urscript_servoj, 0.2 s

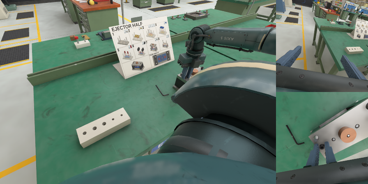R joints 70 108 -82 99 -86 78 22, 267 -595 102, 0 0 -100, -51 -86 0, 17. L joints -30 31 76 133 -66 83 -35, 278 390 265, 79 -53 -32, -56 -83 0, 110. Torso joints 388. Base. Head -46 45. Camera 86 -58 498, 49 -50 -71, -72 -70 0
servoj([1.2244, 1.8795, -1.4351, 1.7255, -1.4979, 1.3650, 0.3843]) # right
rq_move(216) # right
servoj([-0.5265, 0.5338, 1.3247, 2.3229, -1.1602, 1.4462, -0.6129]) # left
rq_move(0) # left
set_torso([0.388])
set_base([0.000, 0.000, 0.0000])
set_head([-0.7970, 0.7873])

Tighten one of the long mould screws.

servoj([1.2532, 1.8791, -1.4550, 1.7269, -1.5055, 1.3728, -0.0986]) # right
